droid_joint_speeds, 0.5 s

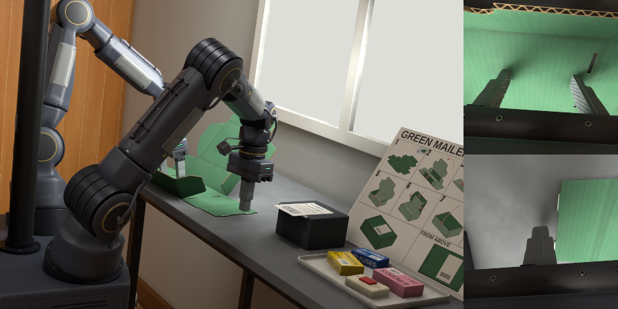R joints -16 36 9 88 -26 67 25, 482 -75 32, 0 0 -100, -20 98 0, 0. L joints -9 15 -7 113 -28 44 24, 441 231 16, 21 2 -98, -7 100 0, 80. Torso joints 349. Base. Camera -486 -1507 524, 52 82 -21, 85 -51 13

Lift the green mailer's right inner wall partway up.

[-0.02, 0.06, -0.01, 0.02, -0.02, -0.07, 0.05, 1.00, 0.00, 0.00, 0.00, 0.00, 0.00, 0.00, 0.00, 0.27, 0.000, 0.000, 0.000, 0.000]
